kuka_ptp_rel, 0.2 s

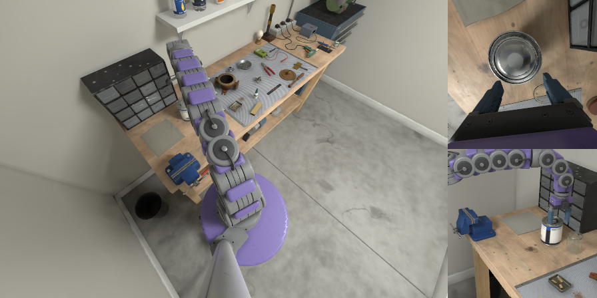R joints 18 24 3 5 -2 30 75, 680 -258 142, -1 0 -100, 99 -14 -1, 83. Torso joints 174. Base. Camera 21 93 804, 33 -33 -88, -70 -71 0

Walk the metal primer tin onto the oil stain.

PTP_REL {A1 -0.05, A2 0.15, A3 0.05, A4 0.14, A5 0.01, A6 -0.33, A7 -0.02}
